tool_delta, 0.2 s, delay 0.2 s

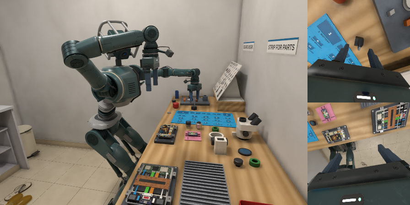R -13 152 765, 0 100 0, -24 0 -97, 110. L 304 395 1359, 0 100 0, 84 0 54, 58. Base. Camera 484, -1 29 96, 100 5 0

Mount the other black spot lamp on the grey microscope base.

R500500500 L500500551 B500500500
